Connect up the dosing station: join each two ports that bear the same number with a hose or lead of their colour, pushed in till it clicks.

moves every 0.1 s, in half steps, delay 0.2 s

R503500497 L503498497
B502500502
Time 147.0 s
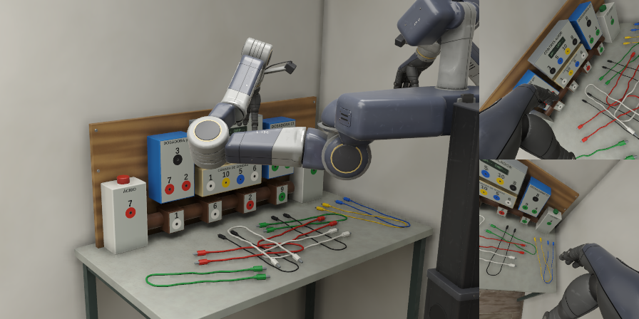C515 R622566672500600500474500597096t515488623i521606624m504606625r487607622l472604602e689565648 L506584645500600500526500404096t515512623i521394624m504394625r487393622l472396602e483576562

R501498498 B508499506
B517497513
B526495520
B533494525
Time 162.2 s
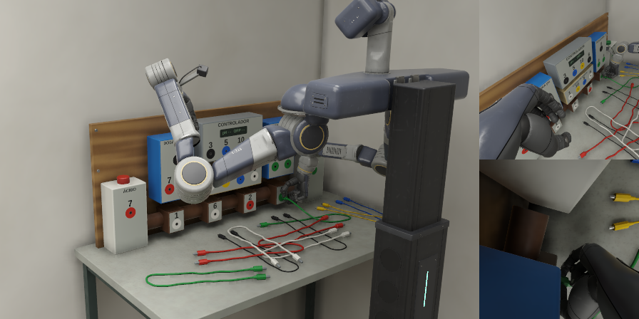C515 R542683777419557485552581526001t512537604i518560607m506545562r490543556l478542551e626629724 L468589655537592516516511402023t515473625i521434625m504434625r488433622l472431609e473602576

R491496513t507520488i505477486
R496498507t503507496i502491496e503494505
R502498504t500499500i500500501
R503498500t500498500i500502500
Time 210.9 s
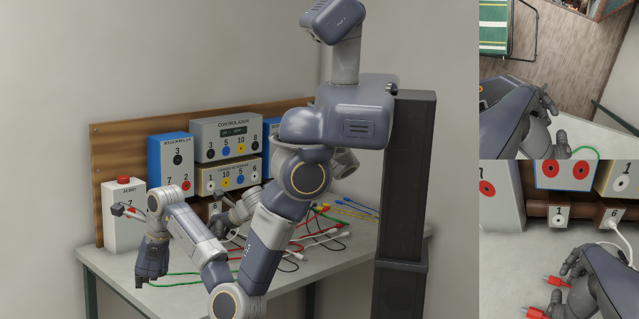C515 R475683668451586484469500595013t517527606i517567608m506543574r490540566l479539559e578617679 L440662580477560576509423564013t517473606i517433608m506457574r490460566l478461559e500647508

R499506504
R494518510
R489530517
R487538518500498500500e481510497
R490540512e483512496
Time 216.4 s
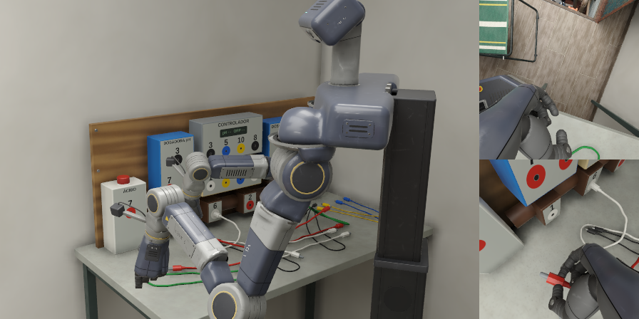C515 R445666661440578481542551575002t518535606i518558607m507545563r490543555l478542551e536623673 L440662580477560576509423564013t517473606i517433608m506457574r490460566l478461559e500647508

R441482492475538520500e464512469
R444492507480528517500e469516468
R449500522487520512500
R457506532494510508500
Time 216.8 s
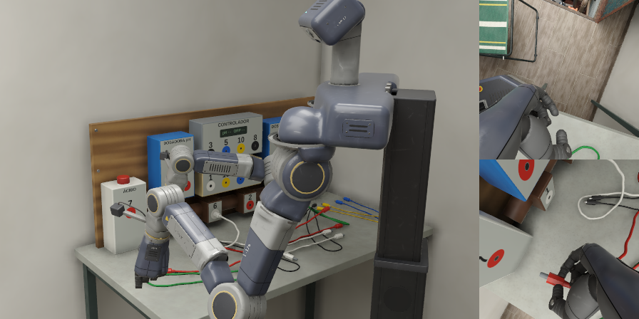C515 R432662659425565486552570548002t518535606i518558607m507545563r490543555l478542551e528625666 L440662580477560576509423564013t517473606i517433608m506457574r490460566l478461559e500647508

R466510537499504504500t504529479i507472478
R477510530
R487504518
R495500509
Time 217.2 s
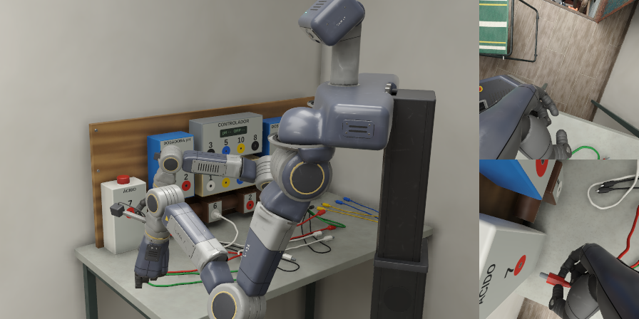C515 R422664666422561489552575541002t517535606i518558608m507545563r490543555l478542551e523624665 L440662580477560576509423564013t517473606i517433608m506457574r490460566l478461559e500647508

hold
hold
hold
R497498503497506497500
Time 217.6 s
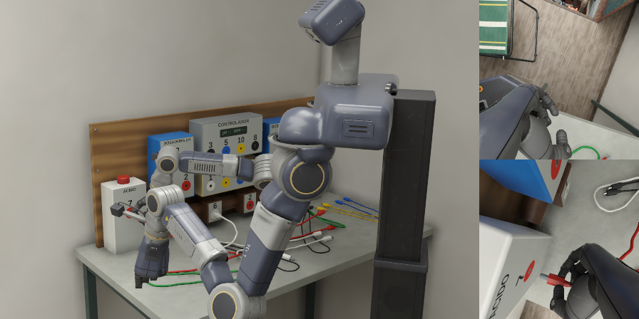C515 R421664668422561489552575542001t516535606i518558608m507545563r490543555l478542551e523623665 L440662580477560576509423564013t517473606i517433608m506457574r490460566l478461559e500647508

R493496505492510494500
R490496505491512492500
R492496506492512494500t505527480i506473480
R495496503495508496500t505525482i506475482
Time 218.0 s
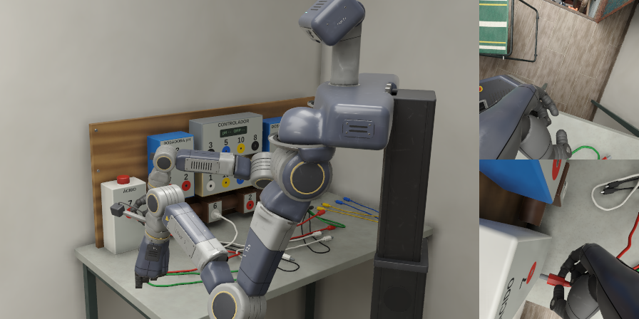C515 R419664669423563491557574535001t516535606i518558607m507545563r490543556l478542551e519621664 L440662580477560576509423564013t517473606i517433608m506457574r490460566l478461559e500647508

R496496505
R497498503t504522486i505478485m500501499
R499498504t504518489i504481489
R499498504t504518490i504482490
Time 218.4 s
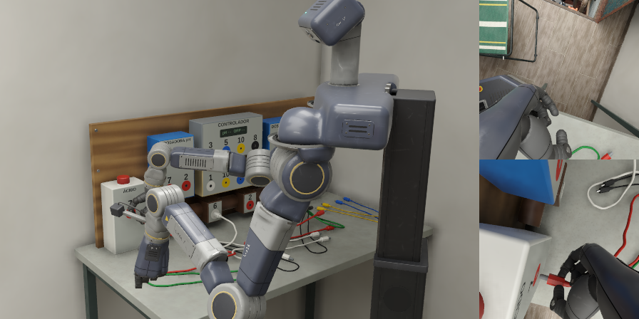C515 R418664671424565492560574531002t516535606i518558608m507545562r490543556l478542551e517619663 L440662580477560576509423564013t517473606i517433608m506457574r490460566l478461559e500647508

R496498505i504482489
R495498506
R495496509t504519488i505480487m500499501
R492496512t505522486i505478484
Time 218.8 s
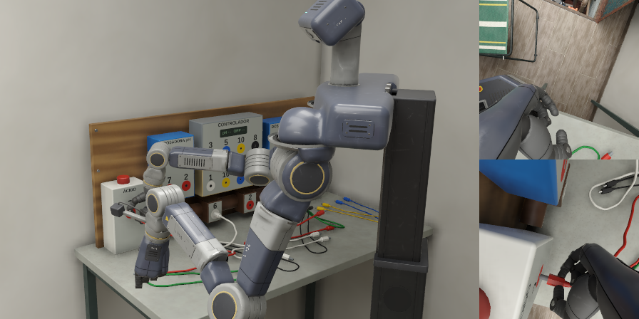C515 R417664671424565492560574531003t516535606i518558608m507546562r490543556l478542551e516618663 L440662580477560576509423563013t517473606i517433608m506457574r490460566l478461559e500647508

R490498512t506525484i506475482
R490496512t506527482i506474480
Rt507529479i507472477
hold
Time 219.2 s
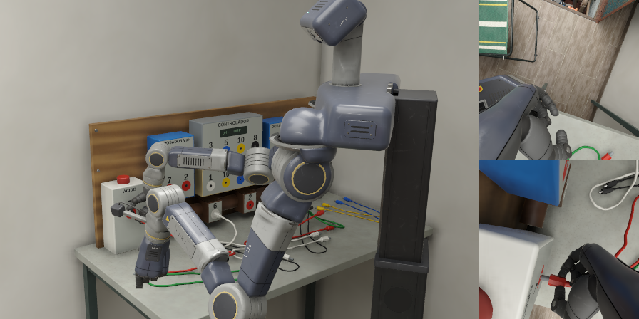C515 R417664672425565492560574531001t514535605i518558608m507545563r490543556l478542551e515618663 L440662580477560576509423563013t517473606i517433608m506457574r490460566l478461559e500647508

R492496512i507471478
R494496510
R499496504
R505496497e506500505
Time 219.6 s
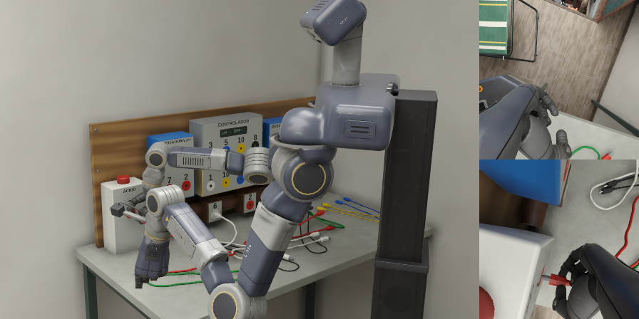C515 R417664672424565492560574531000t514537605i518560607m507545563r490543556l478542551e515618663 L440662580477560576509423563013t517473606i517433608m506457574r490460566l478461559e500647508

R511496491e508502506
R516498482e510506503
R518498479
R517496480
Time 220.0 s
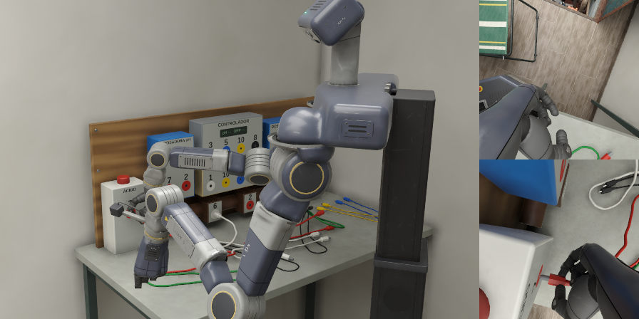C515 R418664670424565492560574531001t515536605i518559607m507545563r490543556l478542551e517619664 L440662580477561576509423564013t517473606i517433608m506457574r490460566l478461559e500647509

R512498486
Rt507525482i506472481
Ri506473481
Rt506522486i505476485m500501499r500501499l500501499
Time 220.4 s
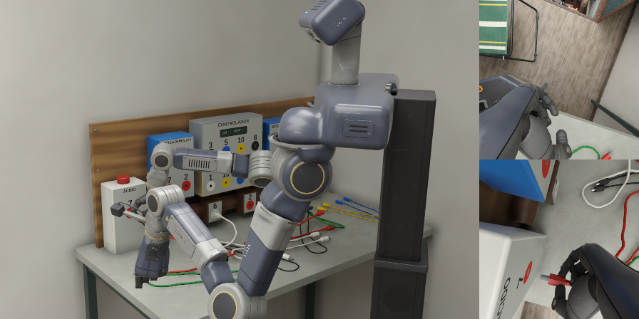C515 R421664667424565492560574532001t515536605i518559607m507545563r490543556l478542551e519620664 L440662580477560576509423564013t517473606i517433608m506457574r490460566l478461559e500647508

Rt505518489i504479488m500501498r500501498
Rt504514492i503483491
Rt504514492m499500500r499500500
hold
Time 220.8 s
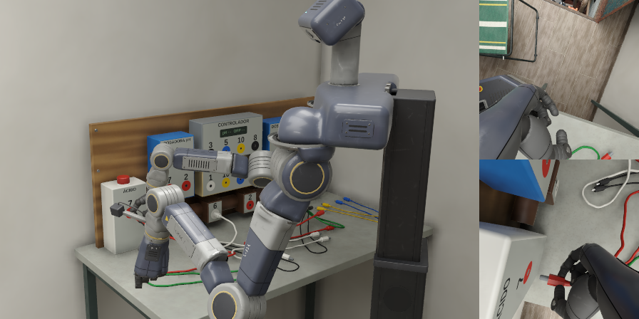C515 R421664667424565492560574532002t515535606i519559608m507546561r490544554l478543550e519620664 L440662580477560576509423564013t517473606i517433608m506457574r490460566l478461559e500647508

hold
R502498501
R499498504495502496500m501500501r500500501l501499501
R495496509491504492500
R492496509488502490500
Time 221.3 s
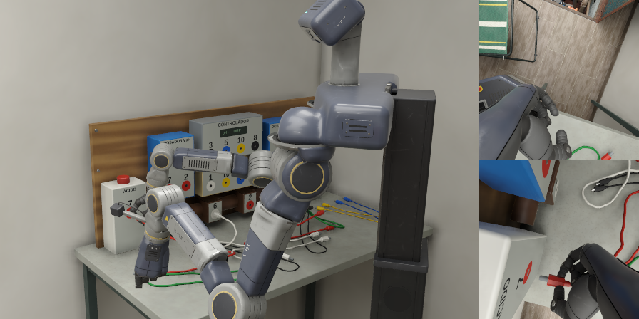C515 R421664668424565492560574531003t515535606i519559608m506546562r489544555l478543550e518620664 L440662580477560576509423564013t517473606i517433608m506457574r490460566l478461559e500647508

R491498508488502492500
R495498506493502496500
R496496505
R499496504
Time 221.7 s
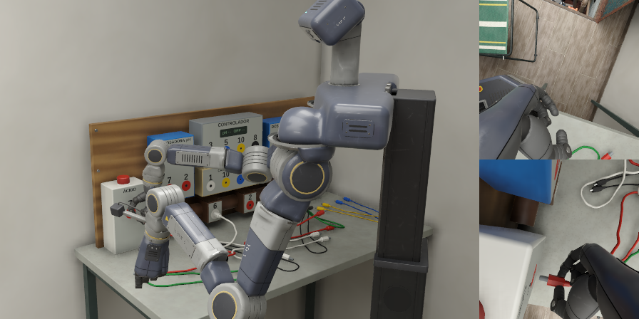C515 R419664670428569488565572524003t515535606i519559608m507546562r489544556l478542551e514616663 L440662580477560576509423564013t517473606i517433608m506457574r490460566l478461559e500647508

R499498504t504518490i503481489
R497498503
R496498505t505521487i504479486
R495498506t506524485i505476483
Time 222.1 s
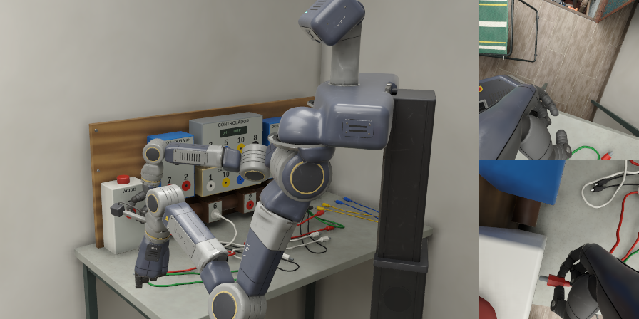C515 R418664671428569488565572523002t515535606i519558608m507546562r489544556l478542551e513615663 L440662580477560576509423564013t517473606i517433608m506457574r490460566l478461559e500647508

R492498509t506526482i505474480
R492498512t507528480i506472478
R491496513t508529479i507472477
R490496512
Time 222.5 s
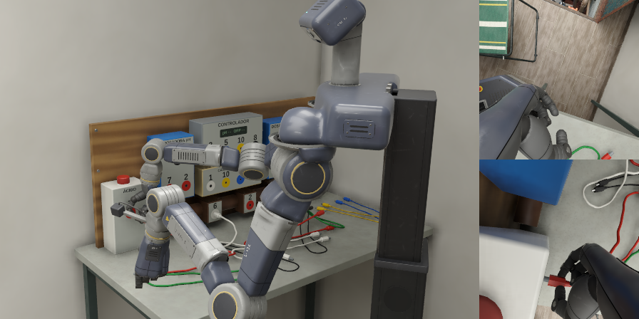C515 R417664672429569487565572523002t513536605i519558608m507546562r489544556l478542551e512614662 L440662580477560576509423563013t517473606i517433608m506457574r490460566l478461559e500647508

Ri507471477
R492496512
hold
R495496512
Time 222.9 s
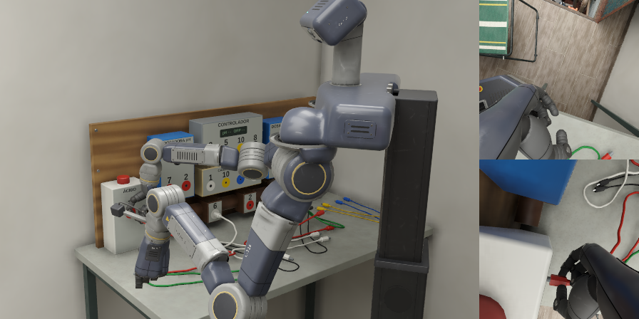C515 R417664672429569487566572523000t513537605i518560608m507546562r489544556l478542551e511614662 L440662580477560576509423563013t517473606i517433608m506457574r490460566l478461559e500647508

R499496504
R505496497
R511498491
R516498485
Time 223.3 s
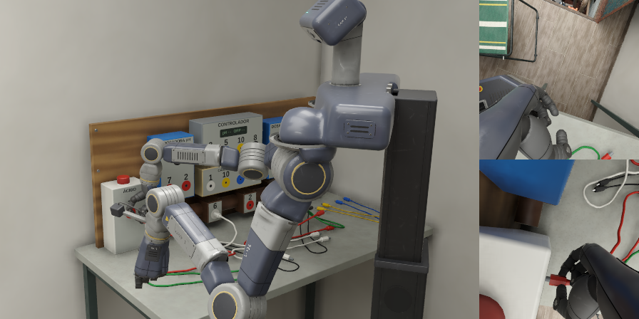C515 R417664672428569488565572523001t513537605i518560608m507546562r489544556l478542551e512614662 L440662580477560576509423563013t517473606i517433608m506457574r490460566l478461559e500647508

R518496479
R518496479
hold
R504500495
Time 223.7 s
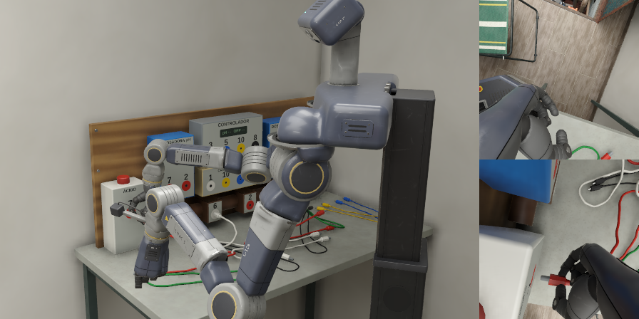C515 R420664668428568488565572523001t514537605i518560608m507546562r489544556l478542551e515617663 L440662580477560576509423564013t517473606i517433608m506457574r490460566l478461559e500647509

hold
Rt507524483i506473481r500500499
Rt506520487i505476485m500500498r500501498l500501499
R500496503502504501500t506516490i504479488m500501498
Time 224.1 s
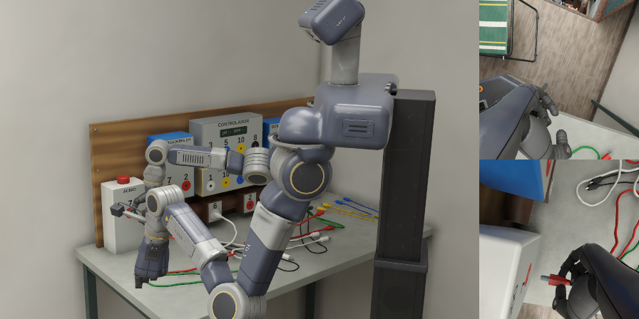C515 R420664668428569488565572523001t514537605i518560608m507546562r489544556l478542551e515618663 L440662580477560576509423564013t517473606i517433608m506457574r490460566l478461559e500647508

R496496507505508504500t505513493i503483492m500500499
R492498509506510502500
R492500506506510502500i503484491m500499501r500499500l500499501
R495498506503508503500
